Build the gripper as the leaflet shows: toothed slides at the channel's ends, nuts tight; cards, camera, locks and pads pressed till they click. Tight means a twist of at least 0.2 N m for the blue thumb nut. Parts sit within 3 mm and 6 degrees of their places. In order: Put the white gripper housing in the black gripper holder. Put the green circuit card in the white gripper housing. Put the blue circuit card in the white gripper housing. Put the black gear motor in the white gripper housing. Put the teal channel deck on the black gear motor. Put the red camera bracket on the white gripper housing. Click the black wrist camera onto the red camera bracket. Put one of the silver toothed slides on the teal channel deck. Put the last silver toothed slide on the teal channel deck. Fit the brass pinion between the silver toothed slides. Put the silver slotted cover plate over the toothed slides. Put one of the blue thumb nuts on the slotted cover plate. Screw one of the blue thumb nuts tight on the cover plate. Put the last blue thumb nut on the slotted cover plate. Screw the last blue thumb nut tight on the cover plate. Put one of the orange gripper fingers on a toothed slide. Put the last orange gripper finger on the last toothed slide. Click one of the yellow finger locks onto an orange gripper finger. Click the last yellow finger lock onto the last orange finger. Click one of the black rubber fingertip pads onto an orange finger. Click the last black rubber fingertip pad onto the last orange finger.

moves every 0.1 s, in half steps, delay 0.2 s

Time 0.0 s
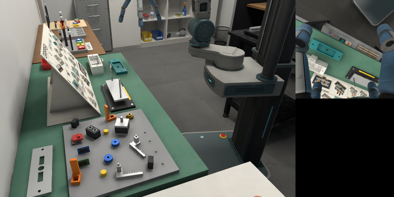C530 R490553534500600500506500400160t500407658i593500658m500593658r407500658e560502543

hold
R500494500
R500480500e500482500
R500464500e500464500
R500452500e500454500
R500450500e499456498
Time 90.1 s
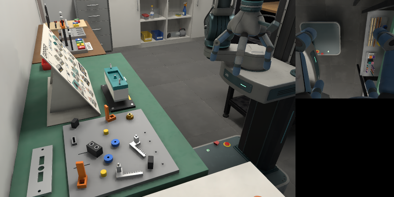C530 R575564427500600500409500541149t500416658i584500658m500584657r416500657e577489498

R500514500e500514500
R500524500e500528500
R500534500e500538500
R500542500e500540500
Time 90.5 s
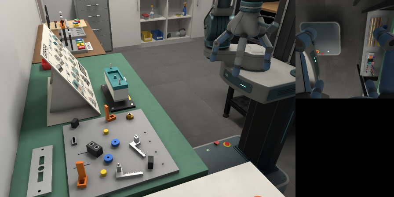C530 R575566427500600500409500541149t500416658i584500658m500584657r416500657e577492498

R500552500e500542500
R500552500e500542500
R500546500e500542500
R500540500e500542500
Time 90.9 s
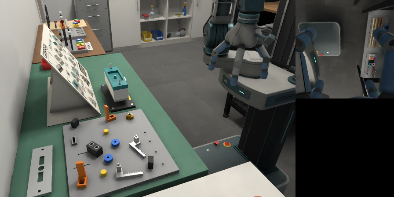C530 R575576427500600501409500541149t500416658i584500658m500584657r416500657e577501498

R500540500e500542500
R500542500e500542500
R500542500e500542500
R500542500e500542500
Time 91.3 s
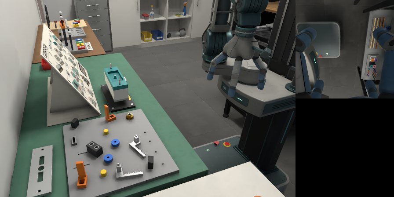C530 R575585427500600500409500541149t500416658i584500658m500584657r416500657e577509498

R500540500e500542500
R500542500e500542500
R500540500e500542500
R500542500e500542500
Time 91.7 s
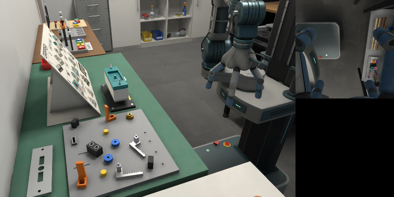C530 R575594427500600500409500541149t500416658i584500658m500584657r416500657e577518498

R500542500e500542500
R500542500e500542500
R500540500e500542500
R500542500e500542500
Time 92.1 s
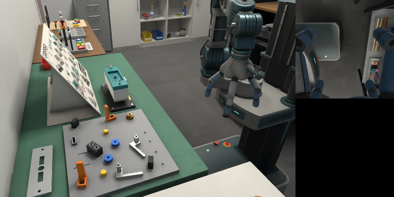C530 R575603427500600500409500541149t500416658i584500658m500584657r416500657e577527498

R500542500e501542502
R500540500e501542502
R501540502e501542502
R501538502e499542503
